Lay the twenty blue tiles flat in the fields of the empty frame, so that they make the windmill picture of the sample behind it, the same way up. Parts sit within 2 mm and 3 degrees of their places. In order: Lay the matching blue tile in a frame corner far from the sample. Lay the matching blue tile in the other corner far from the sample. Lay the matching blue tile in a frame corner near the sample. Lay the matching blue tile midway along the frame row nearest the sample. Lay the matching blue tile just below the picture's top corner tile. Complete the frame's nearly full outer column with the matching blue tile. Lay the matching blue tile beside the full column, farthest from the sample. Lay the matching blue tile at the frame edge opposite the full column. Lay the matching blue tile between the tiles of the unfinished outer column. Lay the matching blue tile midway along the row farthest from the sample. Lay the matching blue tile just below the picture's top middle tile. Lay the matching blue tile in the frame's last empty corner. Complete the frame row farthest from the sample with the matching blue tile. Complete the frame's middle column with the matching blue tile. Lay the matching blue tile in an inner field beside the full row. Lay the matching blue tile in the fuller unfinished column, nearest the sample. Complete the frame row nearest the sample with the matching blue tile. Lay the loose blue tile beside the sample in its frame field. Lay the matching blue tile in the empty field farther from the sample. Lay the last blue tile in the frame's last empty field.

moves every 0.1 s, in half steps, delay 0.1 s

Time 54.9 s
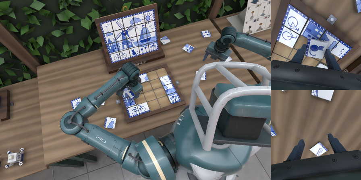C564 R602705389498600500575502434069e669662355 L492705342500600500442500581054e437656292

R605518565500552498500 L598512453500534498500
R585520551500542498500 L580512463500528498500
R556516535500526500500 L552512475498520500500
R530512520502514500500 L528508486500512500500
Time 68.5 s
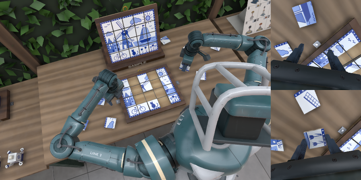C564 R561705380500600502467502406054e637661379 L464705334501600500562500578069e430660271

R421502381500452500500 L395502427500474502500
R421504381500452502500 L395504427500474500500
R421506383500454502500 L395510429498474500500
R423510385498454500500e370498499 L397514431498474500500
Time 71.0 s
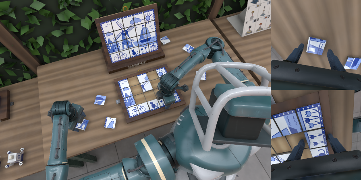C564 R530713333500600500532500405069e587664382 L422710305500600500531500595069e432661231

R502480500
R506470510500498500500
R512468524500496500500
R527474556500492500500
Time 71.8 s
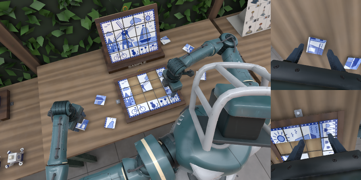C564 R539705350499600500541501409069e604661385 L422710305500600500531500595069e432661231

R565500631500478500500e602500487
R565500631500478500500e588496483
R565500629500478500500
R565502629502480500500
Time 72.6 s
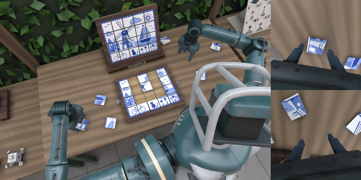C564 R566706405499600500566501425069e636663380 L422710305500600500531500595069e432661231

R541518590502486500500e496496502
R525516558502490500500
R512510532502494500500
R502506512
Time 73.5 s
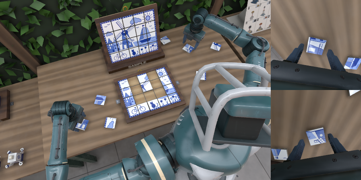C564 R576710425499600501574501433069e636663380 L422710305500600500531500595069e432662231

R496516496500496500500
R496522494
R498522496
R500520500
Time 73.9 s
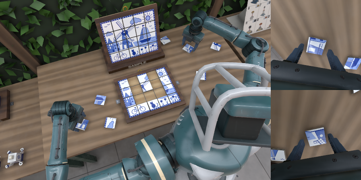C564 R575713424499600501576501435069e636664380 L422710305500600500531500595069e432662231

R500514500
R500508500
R500504500498498500479
hold
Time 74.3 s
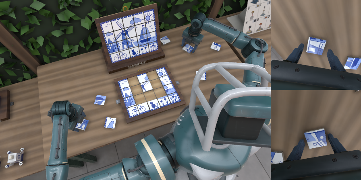C564 R575716424499600501576501435069e636666380 L422710305500600500531500595069e432662231

R500500500500500500500
hold
R500500500
hold
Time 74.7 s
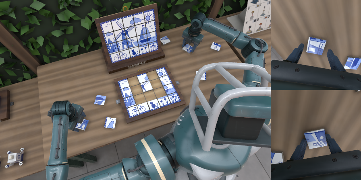C564 R575716425499600501576501435057e636666380 L422710305500600500531500595069e432662231

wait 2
R500498500500500500492
R500486500
R498470498
R494456490500506500500
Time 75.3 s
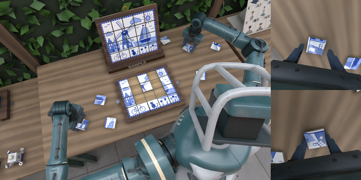C564 R575714425499600501576501435054e636665380 L422710305500600500531500595069e432662231

R484454478500516500500
R464462452500536500500
R441474427500554498500
R423486405500572498500e472492510
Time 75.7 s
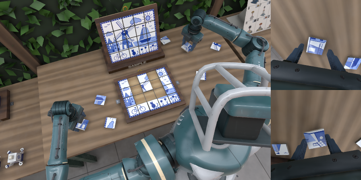C564 R570706417499600501563501422054e635663380 L422710305500600500531500595069e432662231

R413496391500582498500
R411500385498588500500
R411502383498588500500
R409500385498588500500
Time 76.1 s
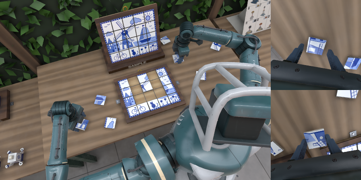C564 R554705397500600501517501401054e627662383 L422710305500600500531500595069e432661231

R407500383500588500500e412494513
R409500383500588500500
R411502385500588500500
R409506385500588502500
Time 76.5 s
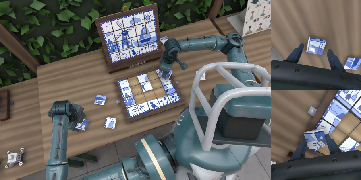C564 R535705373500600501456501410054e609662385 L422710305500600500531500595069e432662231

R411512389500586502500
R423514403500574502500
R437516421500562502500
R459512448500542502500
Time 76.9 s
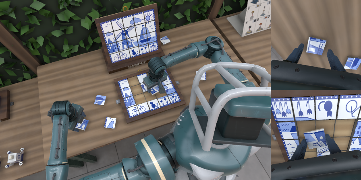C564 R516708348499600501411500455054e585662382 L422710305500600500531500595069e432662231

R478508472500522500500
R492504490498510500500
hold
R500500500
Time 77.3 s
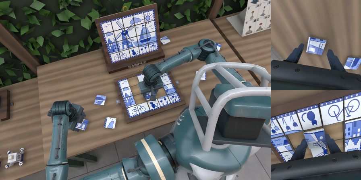C564 R512709342499600501405500469054e577663379 L422710305500600500531500595069e432662231

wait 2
R502506500500498500500 L500506498500498500500
R502512500500496500500 L502514498
R502514502 L502520500
R502514502 L500520500498500500500
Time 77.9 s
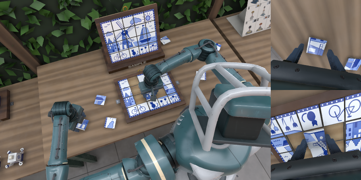C564 R512710342499600500405499468054e577664379 L422711305500600500530500595069e432662231

R500512502 L500516500
R500508500 L500512500
R500504500 L500508500
R500502500500500500515 L500504500500500500479
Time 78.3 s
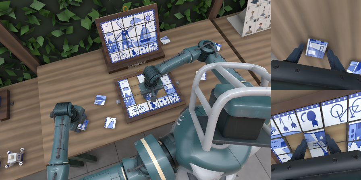C564 R512713342499600500405499468054e578665379 L422715305500600499530501596069e432662231

hold
hold
hold
hold
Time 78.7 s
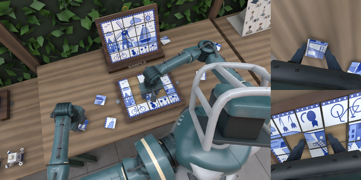C564 R512713342499600500405499468069e578665379 L422716305500600499530501596055e432662231

hold
R500498500 L500498500500500500492
R500488500 L500486500
R502478500 L502470502
R510470504 L510460504500498500500
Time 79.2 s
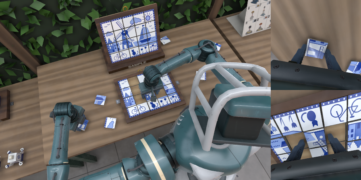C564 R512712342499600500405499468069e578665379 L422714305500600499530501596054e432662231

R522468510502504500500 L524456510500494500500
R550472524500510500500e550482522 L552464523500488502500e494490520
R580482535500516500500e584490529 L582476535500482500500e490492534
R606492547500520500500e612498529 L606488547500476500500e489494554
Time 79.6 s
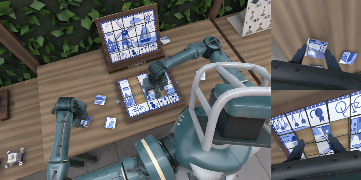C564 R519706346499600500404499472069e583662381 L430706308500600499524501597054e431661233

R619500551500522500500e632504521 L621496553500472500500e487496570
R625500553500524500500 L627500557500470500500e487494590
R627500553500524500500 L627500555500470498500e491496598
R627502555500524498500 L627502555500468498500e499496612
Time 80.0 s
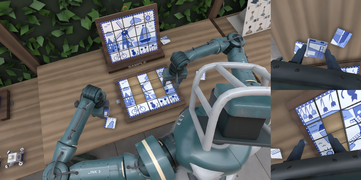C564 R544705356498600500401498488069e609662385 L455705319499600499504501600054e428660248

R627504555500522498500 L627504555500468498500e509496622
R625510553500522498500 L627506555502470498500e519492624
R623514551500524500500 L623510555502472498500
R606518545500522500500 L606512547500474500500
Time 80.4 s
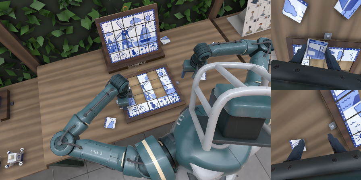C564 R567706366499600501400499503069e641663378 L478706330500600499485501599054e430658273

R586520535500516498500 L586514537500478500500
R556516523500510498500 L556510525502486498500
R530510514500506498500 L530508514502492498500
R512506506 L510504506
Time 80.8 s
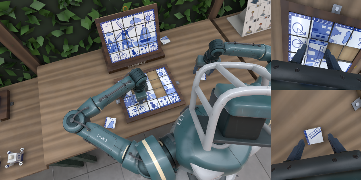C564 R585710373498600501401498515069e660663365 L497708338500600499470501595054e437659292

hold
hold
hold
R500508498 L500502500498500500500
R500516496500498500500 L500508500498502500500
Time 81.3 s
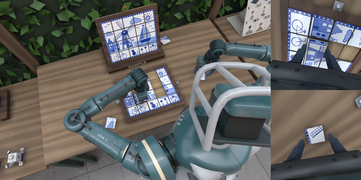C564 R587711374499600501401499516069e661663364 L498709338500600500469500595054e438659294

R500520496 L500512500
R500520496 L498510500
R502518498 L498508500
R500514500 L500506500
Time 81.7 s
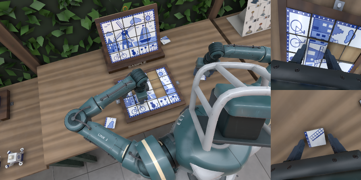C564 R587715373499600500401499515069e662664363 L498711338500600499470501595054e438660294

hold
R500504500500500500479 L500502500500500500515
hold
hold
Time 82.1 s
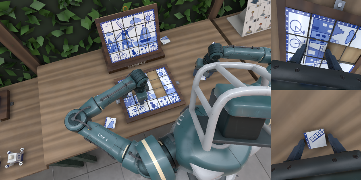C564 R587716373499600500401499515065e662665363 L498712338500600499470501595062e438661294

hold
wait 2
R500496500500500500492
R500484500 L500490500
R498468500 L500482500
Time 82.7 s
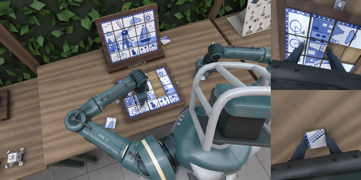C564 R587716373499600500401499515055e662665363 L498712338500600499470501595069e438661294

R488458498500494500500 L496474498500496500500
R474454498500484500500 L490472492500492500500
R442464495500466500500 L478478480500482500500
R410474493500446500500 L466486470500470500500
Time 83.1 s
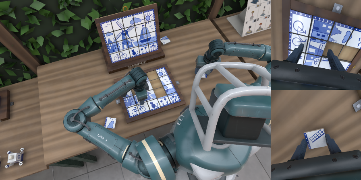C564 R585709373499600501401499512054e659663366 L497708338500600499468501595069e438658293

R382488491500430500500e379496573 L452494462500460500500
R368496489500422500500e363492565 L446498457500456500500
R360500487500418500500 L444500453500456500500
R358500487498416502500 L446500453500454500500
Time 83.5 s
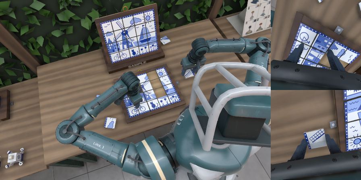C564 R562705371500600500407500464054e636663380 L488705330500600499444501583069e432658281

R360502487498416502500 L446502455498454500500
R360500487500418502500 L446500455498454500500
R360502487500418502500 L444502455500454500500
R362504487500416502500 L444504455500454500500
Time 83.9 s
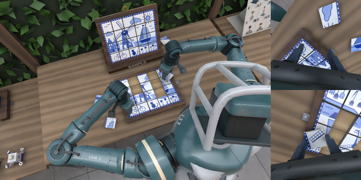C564 R536705369500600500438500422054e605663385 L478705322501600499422501563069e428658264

R364508489500418502500 L446508455500456500500
R366512489500420504500 L448514455498458502500
R382516491500430504500e396490457 L454518460498462502500
R404516493500442502500 L464518468500468500500
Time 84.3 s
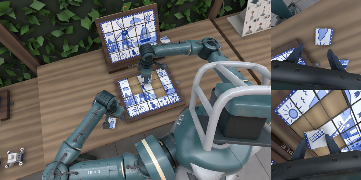C564 R504706366500600500500500400054e577662379 L465707311501600499405501530069e429659246

R438514497500462502500 L476514480500480500500
R466508498500480502500 L486510490500490500500
R488506504500492502500
L498502498500498500500
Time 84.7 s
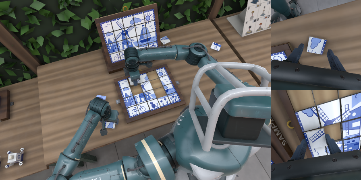C564 R489709365500600500530500405054e564661372 L459710306501600499401501514069e430661238

hold
R500500500
hold
R498504502502500500500 L500508502
R498510504504498502500 L502516502
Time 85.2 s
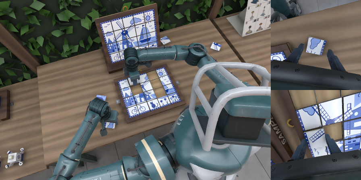C564 R489709365499600500531500405054e564662372 L459710306501600499401501513069e430661237

R498514504 L502520500
R500514502 L500520500500500502500
R500510502 L500518500
R498508502 L500514500
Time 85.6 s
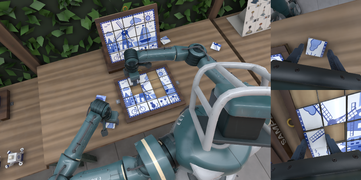C564 R489712366498600502532502405054e564663372 L459714306500600499401500513069e430662237

hold
R500502500500500500515 L500502500500500500479
hold
hold
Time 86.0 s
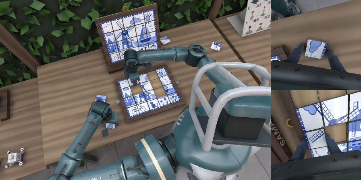C564 R488713366498600502532502405057e564663372 L459716306500600499401500513069e430662237

hold
hold
hold
L500498502500500500492
R500490500 L500486500
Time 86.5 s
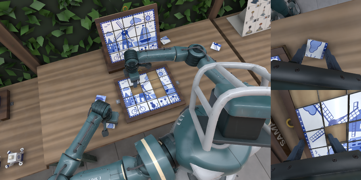C564 R488713366498600502532502405069e564663372 L459716306500600499401500513054e430662237

R502478500 L500472502
R510470502 L506460506500502500500
R522470508500498500500 L514456516500506500500
R550474522 L528464536500516500500
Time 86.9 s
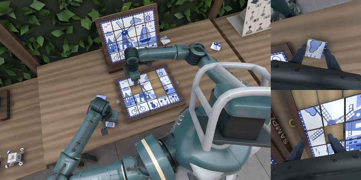C564 R490708366498600502532502405069e565662372 L460710307500600499401500514054e430661238

R580480533500496500500 L545476556500526500500e491480582
R604492545500494500500 L561488571500534500500
R617498553500494500500e614504545 L569496581500538500500
R621500563500494498500e620502535 L573500583500540498500
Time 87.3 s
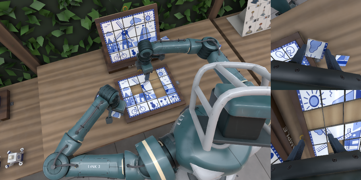C564 R504705372498600502535503406069e579661380 L468705317500600499405500530054e428658255

R619500569498494498500e618500523 L573500585500540500500
R611500577498492498500 L571500585502540500500
R603500585500494500500 L571500585502540500500
R591500595500494500500 L571500585502540498500
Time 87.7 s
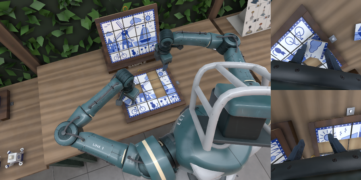C564 R532705389498600501540502408069e604661385 L485705337500600499420500560054e432657281

R579502605500494500500 L573500585500540500500
R555504617498494498500 L571500585500540500500
R533504624498494500500 L571502583502540500500e565496583
R505508620500494500500 L565506579502536498500e565496571
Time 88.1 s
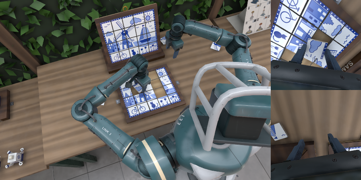C564 R546705412499600500543501410069e616662385 L500705355500600498441501580054e444657303

R487514610502494500500 L561508573502534500500e565500563
R473518594500494500500 L553510563502530500500e559504551
R469518578 L545512554502524500500e550504540
R469518560502496500500 L534512544500520498500e542504530
